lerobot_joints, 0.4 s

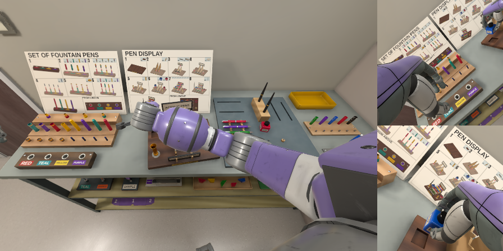R joints 52 13 -55 90 -3 -81 64, 552 -33 110, 18 -3 -98, 96 -20 18, 30, tips 15 24 124, 23 69 125, 6 69 125, -10 43 56. L joints 96 80 -84 98 98 -53 -15, 472 366 266, 0 0 -100, -86 50 0, 28, tips 15 -25 124, 24 -68 125, 6 -68 125, -10 -40 66. Torso joints 518. Base. Head -21 50. Camera 100 -28 590, 60 -23 -77, -36 -93 0
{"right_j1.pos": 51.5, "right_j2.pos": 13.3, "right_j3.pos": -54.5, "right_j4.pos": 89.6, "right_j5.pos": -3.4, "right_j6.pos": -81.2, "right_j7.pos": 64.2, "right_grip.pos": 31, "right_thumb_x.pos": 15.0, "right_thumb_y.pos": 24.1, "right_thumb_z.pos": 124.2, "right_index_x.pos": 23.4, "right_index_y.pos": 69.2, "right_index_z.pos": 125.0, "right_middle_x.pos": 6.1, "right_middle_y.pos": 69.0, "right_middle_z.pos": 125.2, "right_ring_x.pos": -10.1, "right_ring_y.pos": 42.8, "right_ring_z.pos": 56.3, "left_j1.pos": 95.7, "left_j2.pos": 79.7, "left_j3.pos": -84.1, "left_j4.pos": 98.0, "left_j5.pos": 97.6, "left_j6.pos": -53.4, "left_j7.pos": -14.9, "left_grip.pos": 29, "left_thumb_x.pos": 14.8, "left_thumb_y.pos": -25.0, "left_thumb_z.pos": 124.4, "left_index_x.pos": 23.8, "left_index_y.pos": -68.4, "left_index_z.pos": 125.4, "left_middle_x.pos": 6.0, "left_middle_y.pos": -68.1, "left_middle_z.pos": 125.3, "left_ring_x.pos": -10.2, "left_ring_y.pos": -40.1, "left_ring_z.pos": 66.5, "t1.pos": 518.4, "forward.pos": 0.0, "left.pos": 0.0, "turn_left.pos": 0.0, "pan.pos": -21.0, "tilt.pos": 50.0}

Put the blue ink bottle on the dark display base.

{"right_j1.pos": 48.7, "right_j2.pos": 12.7, "right_j3.pos": -55.5, "right_j4.pos": 84.3, "right_j5.pos": -6.5, "right_j6.pos": -74.7, "right_j7.pos": 66.7, "right_grip.pos": 16, "right_thumb_x.pos": 16.7, "right_thumb_y.pos": 49.4, "right_thumb_z.pos": 116.2, "right_index_x.pos": 22.7, "right_index_y.pos": 57.2, "right_index_z.pos": 121.4, "right_middle_x.pos": 6.0, "right_middle_y.pos": 56.0, "right_middle_z.pos": 121.0, "right_ring_x.pos": -10.1, "right_ring_y.pos": 42.0, "right_ring_z.pos": 56.8, "left_j1.pos": 95.7, "left_j2.pos": 79.7, "left_j3.pos": -84.1, "left_j4.pos": 98.0, "left_j5.pos": 97.7, "left_j6.pos": -53.4, "left_j7.pos": -14.9, "left_grip.pos": 29, "left_thumb_x.pos": 14.9, "left_thumb_y.pos": -24.9, "left_thumb_z.pos": 124.4, "left_index_x.pos": 23.8, "left_index_y.pos": -68.3, "left_index_z.pos": 124.6, "left_middle_x.pos": 6.0, "left_middle_y.pos": -68.2, "left_middle_z.pos": 125.4, "left_ring_x.pos": -10.2, "left_ring_y.pos": -40.1, "left_ring_z.pos": 66.6, "t1.pos": 518.5, "forward.pos": 0.0, "left.pos": 0.0, "turn_left.pos": 0.0, "pan.pos": -21.0, "tilt.pos": 49.9}
